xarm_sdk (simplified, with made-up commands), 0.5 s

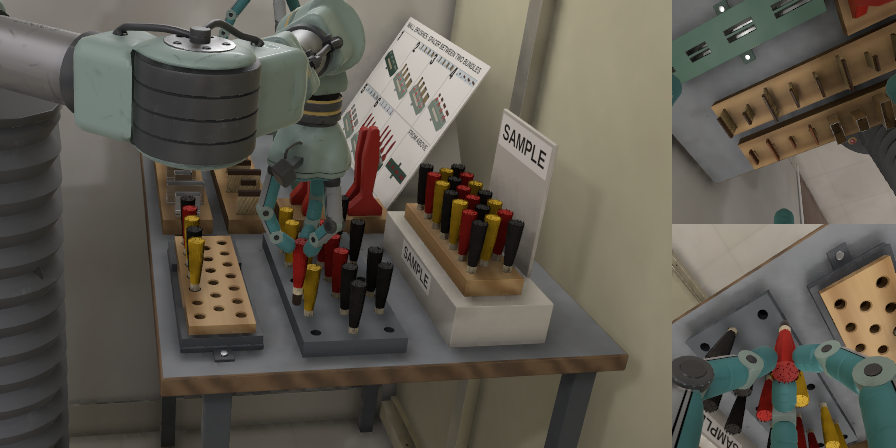R 479 -253 140, 1 0 -100, -42 91 0, 14, tips 0 -14 145, 14 8 145, -13 8 145. L 565 267 249, 0 0 -100, 0 -100 0, 142, tips 0 82 147, 71 -41 147, -71 -41 147. Base. Camera 188 -1100 557, 33 85 -40, 94 -32 10
right.set_servo_cartesian([478.5, -252.6, 139.9, -179.9, 0.3, -155.3])
right.set_gripper_position(81)
right.move_thumb(0.0, -13.8, 144.9)
right.move_index(13.5, 7.7, 145.0)
right.move_middle(-12.9, 7.6, 145.2)
left.set_servo_cartesian([565.5, 267.3, 248.5, -180.0, 0.1, 0.0])
left.set_gripper_position(850)
left.move_thumb(0.0, 82.0, 146.6)
left.move_index(71.1, -41.0, 146.5)
left.move_middle(-71.1, -41.0, 146.5)
base.move(0.0, 0.0, 0.0)

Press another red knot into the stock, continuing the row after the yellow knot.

right.set_servo_cartesian([376.6, -191.5, 135.5, -179.9, 0.0, -155.3])
right.set_gripper_position(108)
right.move_thumb(0.0, 9.9, 130.1)
right.move_index(-17.5, -10.3, 120.0)
right.move_middle(18.1, -10.4, 120.1)
left.set_servo_cartesian([565.3, 267.5, 248.5, -180.0, 0.1, 0.0])
base.move(0.0, 0.2, 0.0)
